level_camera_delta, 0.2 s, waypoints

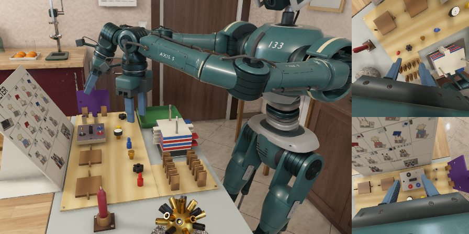R -304 327 956, -45 88 -13, -27 0 96, 56. L -104 329 736, 1 100 0, 45 -1 89, 46. Base. Camera 522, 1 41 91, 100 -2 0

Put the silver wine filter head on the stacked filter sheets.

R500526499 L500500501500500500500
